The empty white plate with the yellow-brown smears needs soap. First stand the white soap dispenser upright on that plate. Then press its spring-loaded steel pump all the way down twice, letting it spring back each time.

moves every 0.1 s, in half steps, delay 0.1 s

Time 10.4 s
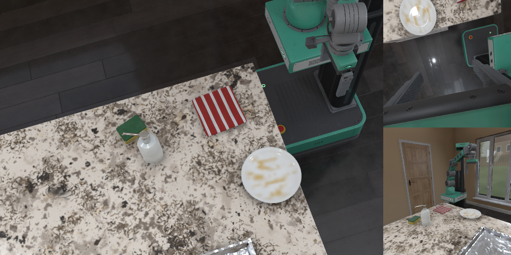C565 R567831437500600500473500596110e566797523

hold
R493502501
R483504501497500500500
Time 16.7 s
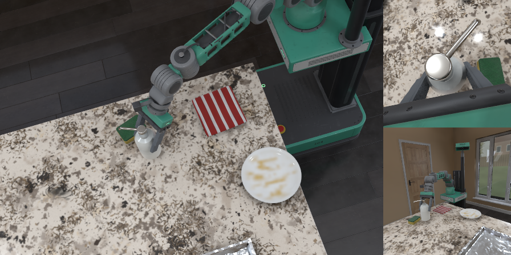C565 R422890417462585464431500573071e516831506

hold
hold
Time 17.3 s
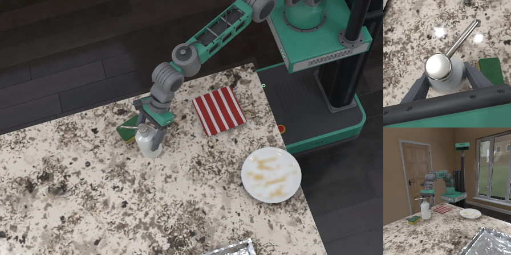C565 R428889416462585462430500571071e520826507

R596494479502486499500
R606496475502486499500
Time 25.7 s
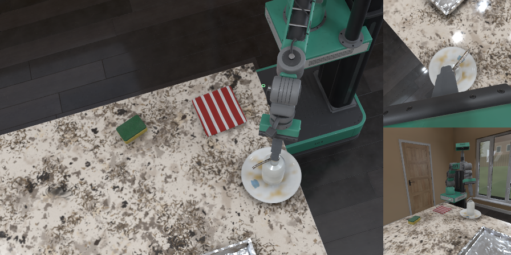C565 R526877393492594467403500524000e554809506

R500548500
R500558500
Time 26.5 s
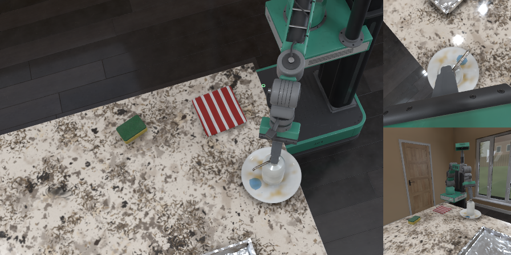C565 R526881393491593464403500524000e554809507

hold
R500552500
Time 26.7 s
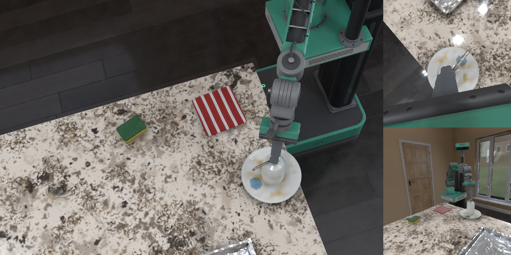C565 R526881393491593464403500524000e554809507

R500540500
R500512500
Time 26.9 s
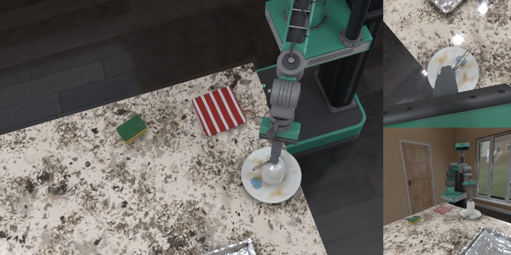C565 R526881393491593465403500524000e554809507

R498482501504500499540
R501448504502500499540
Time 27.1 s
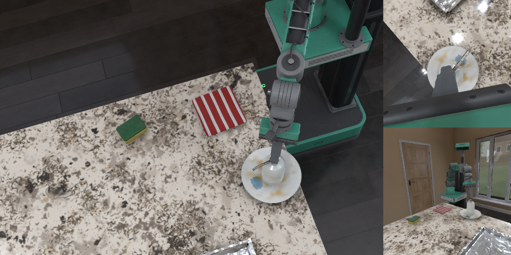C565 R526878393492594466403500524000e554809506

R502428512502500499540
R507420531500500500540
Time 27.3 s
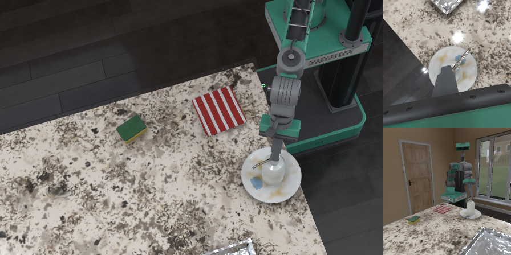C565 R526872394492594467403500524001e554808507

R513426551500500500540
R516438561500500500540
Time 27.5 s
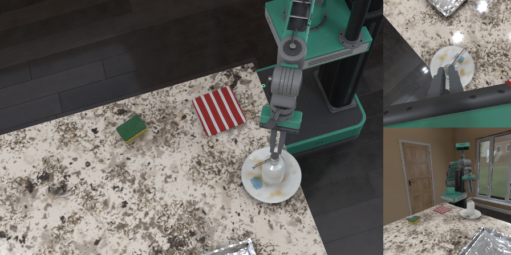C565 R528862401492594466403500524023e556804512

R514452558500500500540
R511470542503500500540
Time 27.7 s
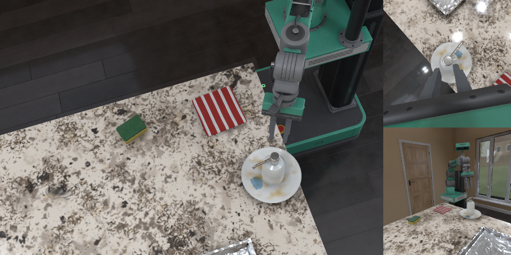C565 R529858406492594466403500524037e557801519

R506482526503500500540
R503492510502500499540
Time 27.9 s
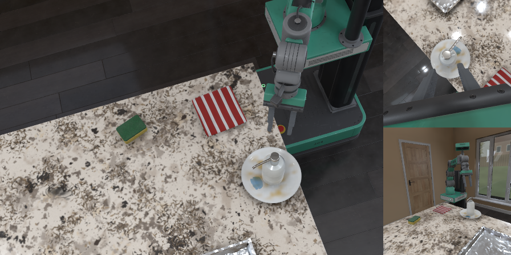C565 R530856409492594467403500524055e558800521

R501498504500500500540
R500500500500500500540
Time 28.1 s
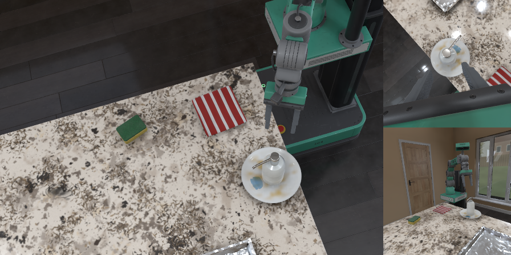C565 R530856409492594466403500524073e558799522

R500500500500500500537
hold
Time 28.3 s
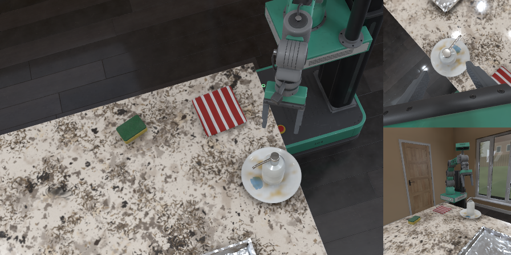C565 R530856409492594467403500524091e558799522

hold
hold
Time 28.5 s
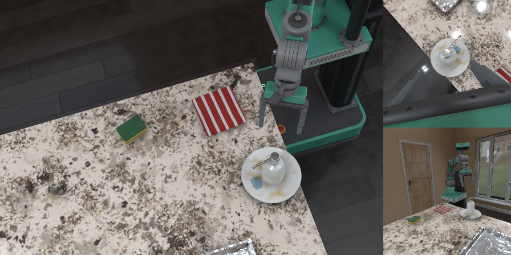C565 R530856409492594466403500524109e558799522

hold
hold
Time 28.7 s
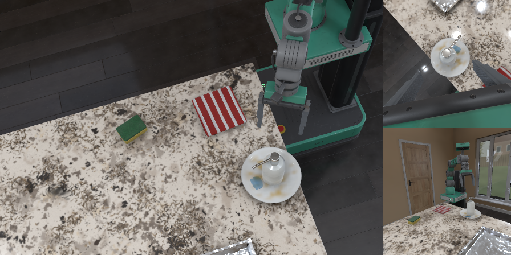C565 R530856409492594467403500524110e558799522

hold
hold
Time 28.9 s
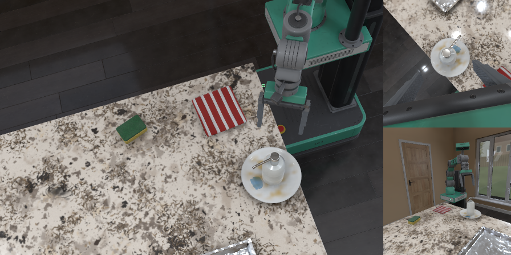C565 R530856409492594466403500524110e558799522

hold
hold
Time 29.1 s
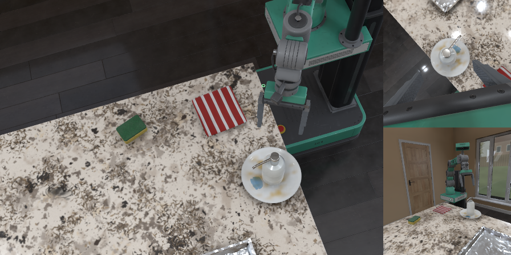C565 R530856409492594466403500524110e558799522

hold
hold
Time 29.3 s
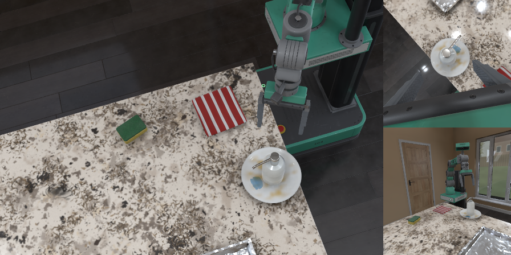C565 R530856409492594466403500524110e558799522

hold
hold
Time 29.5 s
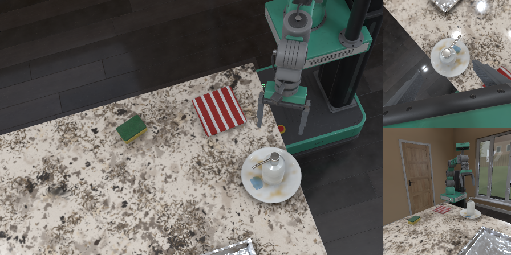C565 R530856409492594466403500524110e558799522

hold
